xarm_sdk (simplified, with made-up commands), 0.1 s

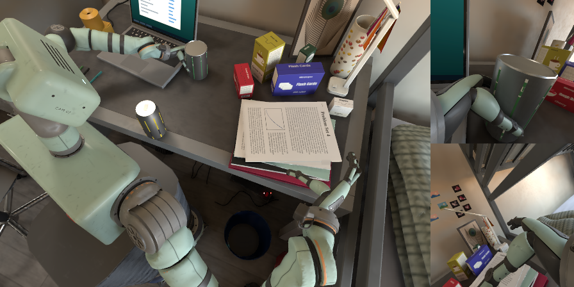R 358 -443 1173, 64 73 -25, 77 -63 13, 81, tips 12 -27 93, 18 106 93, 3 106 95. L 611 153 925, 11 -83 -55, -99 -14 0, 81, tips 11 9 104, 18 -88 104, 3 -86 105. Camera 65 -401 1645, 36 30 -88, 62 -79 -2
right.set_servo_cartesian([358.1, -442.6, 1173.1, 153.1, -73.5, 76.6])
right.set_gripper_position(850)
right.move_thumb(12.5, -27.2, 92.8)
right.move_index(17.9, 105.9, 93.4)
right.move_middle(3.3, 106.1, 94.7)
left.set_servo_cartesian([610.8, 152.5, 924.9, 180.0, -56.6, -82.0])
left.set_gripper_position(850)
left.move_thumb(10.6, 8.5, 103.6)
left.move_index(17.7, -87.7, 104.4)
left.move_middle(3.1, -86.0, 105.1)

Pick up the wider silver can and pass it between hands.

right.set_servo_cartesian([355.8, -442.0, 1175.9, 155.2, -73.0, 74.5])
right.move_thumb(12.5, -25.8, 93.8)
right.move_index(17.9, 102.7, 95.1)
right.move_middle(3.3, 104.5, 95.8)
left.set_servo_cartesian([606.2, 143.5, 952.7, 180.5, -56.2, -83.5])
left.set_gripper_position(714)
left.move_thumb(14.2, -33.4, 104.9)
left.move_index(17.4, -58.1, 107.7)
left.move_middle(3.4, -72.4, 105.7)
